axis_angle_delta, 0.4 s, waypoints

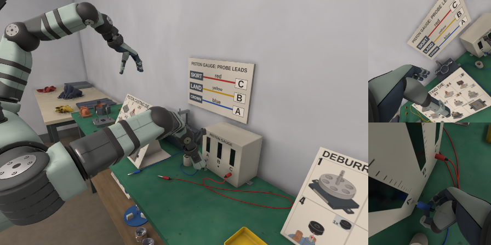R 682 -136 42, 63 40 -67, -18 -76 -62, 3, tips 14 28 90, 15 48 92, 6 38 52, -9 37 47. L 541 149 451, 0 0 -100, -100 0 0, 81, tips 13 10 103, 18 -89 104, 3 -89 105, -11 -90 102. Base. Camera 42 -616 570, 68 63 -38, 68 -74 0

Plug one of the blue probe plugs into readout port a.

right position: 2.0 -0.4 0.0; rotation: -0.05 -0.89 0.46 0.1; gripper: 0.0; thumb: 0.3 2.0 -1.2; index: 0.4 -1.8 -1.3; middle: 0.0 0.0 0.0; ring: 0.0 -0.1 0.1
base: 0.0 0.0 0.0
